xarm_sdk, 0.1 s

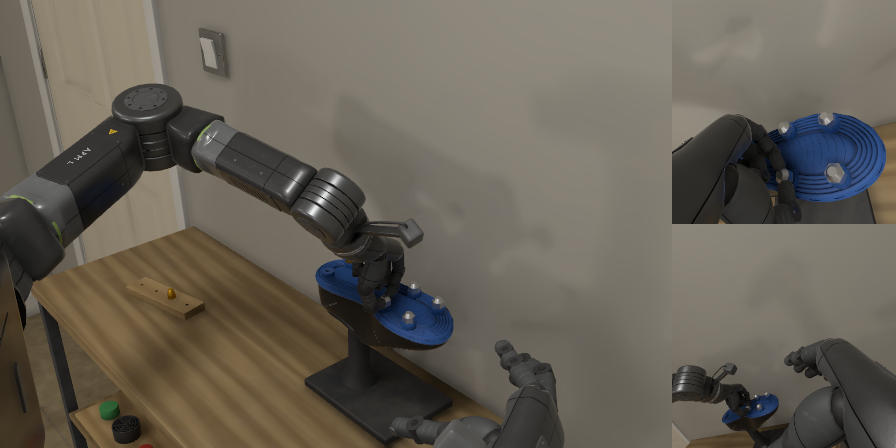R 462 -100 356, -21 95 -22, 93 27 25, 96, tips 15 -12 123, 21 106 124, 4 106 125, -13 107 122, -28 104 102. L 513 296 204, 0 0 -100, -70 -72 0, 4, tips 18 -33 106, 18 -60 107, 7 -44 69, -10 -40 61, -21 -40 55. Base. Camera 246 -622 785, 20 88 -43, 97 -24 -6
right.set_servo_cartesian([461.8, -100.2, 356.1, 131.3, -70.6, 152.9])
right.set_gripper_position(850)
right.move_thumb(15.0, -12.0, 123.1)
right.move_index(21.1, 105.7, 124.2)
right.move_middle(4.0, 106.3, 125.3)
right.move_ring(-12.5, 106.7, 121.6)
right.move_little(-28.1, 104.4, 102.2)
left.set_servo_cartesian([512.5, 295.6, 203.9, 179.9, 0.0, -44.2])
left.set_gripper_position(33)
left.move_thumb(17.7, -33.1, 105.7)
left.move_index(18.3, -60.1, 106.5)
left.move_middle(6.5, -43.7, 68.6)
left.move_ring(-9.7, -40.1, 61.4)
left.move_little(-20.6, -39.6, 55.3)
base.move(0.0, 0.0, 0.0)

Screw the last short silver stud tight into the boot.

right.set_servo_cartesian([462.4, -99.6, 355.9, 131.5, -70.6, 152.7])
left.set_servo_cartesian([514.3, 297.4, 204.0, 179.8, 0.0, -74.2])
left.set_gripper_position(0)
left.move_thumb(18.4, -41.7, 101.9)
left.move_index(19.3, -53.4, 103.9)
left.move_middle(6.5, -43.7, 65.7)
left.move_ring(-9.7, -40.1, 58.4)
left.move_little(-20.6, -39.6, 53.3)
base.move(0.1, 0.0, 0.0)
